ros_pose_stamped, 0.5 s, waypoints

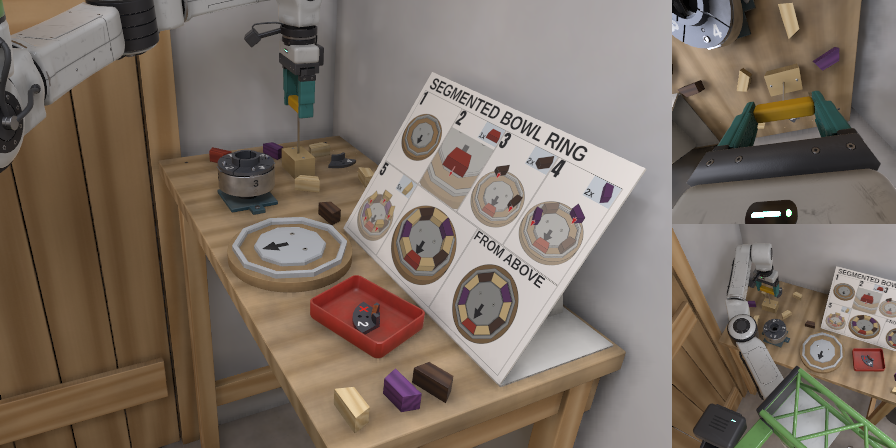R 856 -394 142, 0 0 -100, 96 29 0, 75. Base. Camera -337 -327 527, 87 -11 -48, -11 -99 4
pose: {position: {x: 0.8556, y: -0.3939, z: 0.1423}, orientation: {x: 0.598, y: 0.802, z: -0.001, w: 0.000}}
gripper: {position: 0.0747}
base: {forward: 0.0000, left: 0.0000, turn_left: 0.000}

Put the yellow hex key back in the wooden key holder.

pose: {position: {x: 0.8556, y: -0.3935, z: 0.1154}, orientation: {x: 0.598, y: 0.802, z: -0.001, w: 0.000}}
gripper: {position: 0.0648}
base: {forward: -0.0002, left: -0.0002, turn_left: 0.001}
